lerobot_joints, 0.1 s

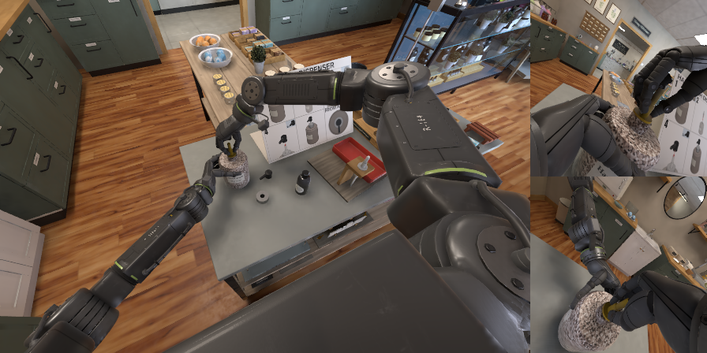R joints 89 40 -104 82 120 -49 -52, 561 -120 1017, 0 0 -100, 18 98 0, 7, tips 13 31 104, 20 50 105, 5 50 104, -8 33 54, -18 33 49. L joints 35 16 -65 82 -26 -18 147, 561 -108 958, 20 -94 -26, -98 -21 0, 81, tips 13 14 101, 18 -89 104, 4 -87 106, -11 -85 103, -23 -83 88. Torso joints 820. Base. Head -25 54. Camera 121 -31 1480, 53 -25 -81, -42 -91 0
{"right_j1.pos": 88.9, "right_j2.pos": 39.6, "right_j3.pos": -103.8, "right_j4.pos": 81.8, "right_j5.pos": 120.2, "right_j6.pos": -48.7, "right_j7.pos": -51.8, "right_grip.pos": 8, "right_thumb_x.pos": 12.9, "right_thumb_y.pos": 30.8, "right_thumb_z.pos": 103.6, "right_index_x.pos": 19.9, "right_index_y.pos": 49.8, "right_index_z.pos": 105.1, "right_middle_x.pos": 5.1, "right_middle_y.pos": 50.3, "right_middle_z.pos": 104.5, "right_ring_x.pos": -8.5, "right_ring_y.pos": 33.5, "right_ring_z.pos": 53.7, "right_little_x.pos": -18.1, "right_little_y.pos": 32.9, "right_little_z.pos": 48.6, "left_j1.pos": 34.7, "left_j2.pos": 16.3, "left_j3.pos": -65.3, "left_j4.pos": 82.4, "left_j5.pos": -25.8, "left_j6.pos": -17.6, "left_j7.pos": 146.7, "left_grip.pos": 100, "left_thumb_x.pos": 13.2, "left_thumb_y.pos": 13.6, "left_thumb_z.pos": 101.4, "left_index_x.pos": 17.6, "left_index_y.pos": -88.5, "left_index_z.pos": 104.4, "left_middle_x.pos": 3.8, "left_middle_y.pos": -87.3, "left_middle_z.pos": 106.1, "left_ring_x.pos": -10.7, "left_ring_y.pos": -85.4, "left_ring_z.pos": 103.0, "left_little_x.pos": -23.4, "left_little_y.pos": -82.9, "left_little_z.pos": 88.5, "t1.pos": 819.9, "forward.pos": 0.0, "left.pos": 0.0, "turn_left.pos": 0.0, "pan.pos": -24.9, "tilt.pos": 54.0}

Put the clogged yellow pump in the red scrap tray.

{"right_j1.pos": 89.0, "right_j2.pos": 39.6, "right_j3.pos": -103.7, "right_j4.pos": 81.8, "right_j5.pos": 120.3, "right_j6.pos": -48.8, "right_j7.pos": -51.8, "right_grip.pos": 0, "right_thumb_x.pos": 13.9, "right_thumb_y.pos": 42.8, "right_thumb_z.pos": 99.6, "right_index_x.pos": 18.8, "right_index_y.pos": 42.2, "right_index_z.pos": 102.3, "right_middle_x.pos": 5.1, "right_middle_y.pos": 44.3, "right_middle_z.pos": 102.5, "right_ring_x.pos": -8.5, "right_ring_y.pos": 33.5, "right_ring_z.pos": 52.4, "right_little_x.pos": -17.1, "right_little_y.pos": 33.9, "right_little_z.pos": 46.6, "left_j1.pos": 34.6, "left_j2.pos": 16.2, "left_j3.pos": -65.3, "left_j4.pos": 82.3, "left_j5.pos": -25.9, "left_j6.pos": -17.5, "left_j7.pos": 146.7, "left_grip.pos": 91, "left_thumb_x.pos": 11.6, "left_thumb_y.pos": 3.3, "left_thumb_z.pos": 103.4, "left_index_x.pos": 17.3, "left_index_y.pos": -76.5, "left_index_z.pos": 107.2, "left_middle_x.pos": 4.1, "left_middle_y.pos": -84.3, "left_middle_z.pos": 106.6, "left_ring_x.pos": -10.7, "left_ring_y.pos": -84.2, "left_ring_z.pos": 103.3, "left_little_x.pos": -23.8, "left_little_y.pos": -84.6, "left_little_z.pos": 87.5, "t1.pos": 819.9, "forward.pos": -0.1, "left.pos": -0.1, "turn_left.pos": 0.0, "pan.pos": -24.9, "tilt.pos": 54.0}
